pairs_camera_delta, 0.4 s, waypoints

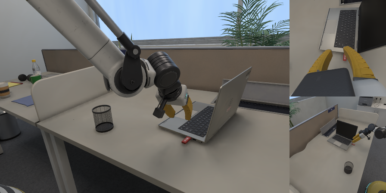R 130 68 673, 33 52 79, 90 9 -43, 41. Camera 407, -8 -94 -34

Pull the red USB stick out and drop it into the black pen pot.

position x=+15 y=+57 z=-6 rotation rx=+2.2 ry=+15.1 rz=+4.4 grip=-1
